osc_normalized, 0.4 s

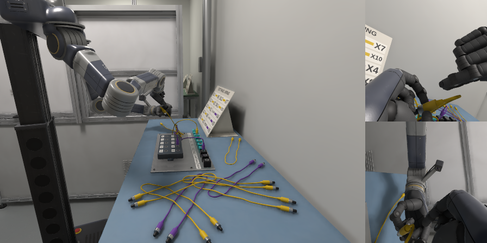R 478 0 209, 57 30 -77, -30 94 15, 12, tips 15 28 124, 15 66 125, 7 44 74, -9 40 66, -21 39 59. L 492 3 153, -16 -96 -22, -86 24 -45, 2, tips 17 -35 106, 20 -57 107, 7 -45 63, -10 -43 56, -22 -42 50. Base. Camera 190 -1059 405, 34 90 -26, 93 -36 -1

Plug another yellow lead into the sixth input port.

[0.001, 0.001, -0.007, 0.000, 0.000, 0.000, 0.74, 0.000, 0.000, 0.000, 0.000, 0.000, 0.000, 0.000, 0.000, 0.000, 0.000, 0.000, 0.000, 0.000, 0.000, 0.000, 0.003, -0.003, 0.001, 0.000, 0.000, 0.000, 1.00, -0.006, 0.047, 0.028, -0.012, -0.031, 0.019, 0.000, 0.000, -0.007, 0.000, 0.000, 0.000, 0.000, 0.000, 0.000, 0.000, 0.000, 0.000]
